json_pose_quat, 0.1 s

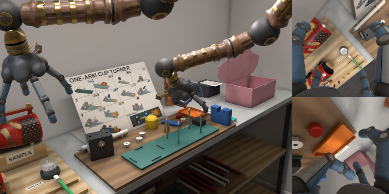R 649 -224 57, 0 -62 -78, 1 -78 62, 18, tips 0 34 122, 77 0 179, 0 72 179, -77 0 179. L 696 466 246, 18 -17 -97, 0 -98 18, 195, tips 0 110 179, 110 0 179, 0 -110 179, -110 0 179. Base. Camera -145 686 515, 74 -59 -32, -63 -77 -5
{"right": {"position": [0.649, -0.224, 0.057], "rotation": [0.330, 0.944, 0.005, -0.001], "gripper": 0.018, "thumb": [0.000, 0.034, 0.122], "index": [0.077, 0.000, 0.179], "middle": [0.000, 0.072, 0.179], "ring": [-0.077, 0.000, 0.179]}, "left": {"position": [0.696, 0.466, 0.246], "rotation": [0.088, 0.992, 0.009, 0.091], "gripper": 0.195, "thumb": [0.000, 0.110, 0.179], "index": [0.110, 0.000, 0.179], "middle": [0.000, -0.110, 0.179], "ring": [-0.110, 0.000, 0.179]}, "base": [0.000, 0.000, 0.000]}

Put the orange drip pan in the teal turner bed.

{"right": {"position": [0.649, -0.224, 0.054], "rotation": [0.326, 0.945, 0.007, 0.002], "thumb": [0.000, 0.035, 0.121], "index": [0.078, 0.000, 0.178], "ring": [-0.078, 0.000, 0.178]}, "left": {"position": [0.695, 0.465, 0.247], "rotation": [0.087, 0.992, 0.009, 0.090]}}
